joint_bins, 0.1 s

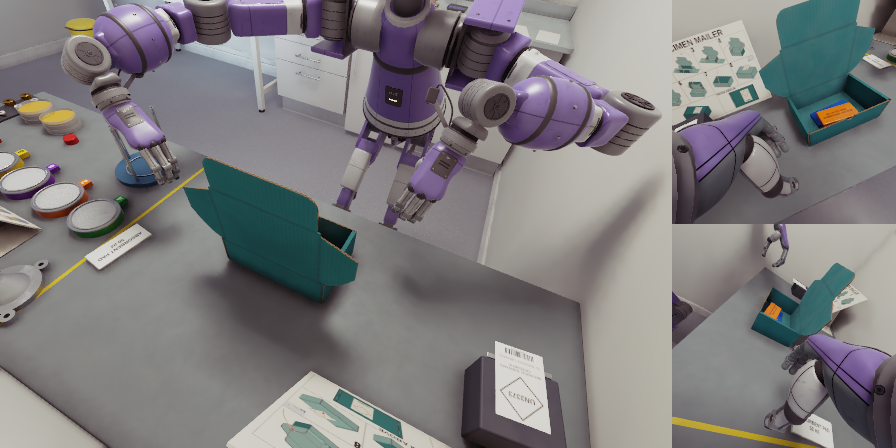R joints 121 50 -98 48 132 -80 -85, 590 -351 922, 0 0 -100, 22 98 0, 69, tips 15 5 125, 21 89 126, 4 89 126, -12 90 121. L joints 104 68 -70 131 72 -73 70, 443 163 951, -19 -29 -94, -98 0 20, 40, tips 15 -19 124, 21 -74 125, 4 -74 125, -13 -75 121. Torso joints 378. Base. Camera 937 214 1378, -63 -24 -74, -44 90 8

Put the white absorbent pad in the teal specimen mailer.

127 126 128 123 129 127 126 185 128 128 128 128 128 128 128 128 128 128 128 128 128 127 128 127 128 128 128 106 128 128 128 128 128 128 128 128 128 128 128 128 128 131 126 128
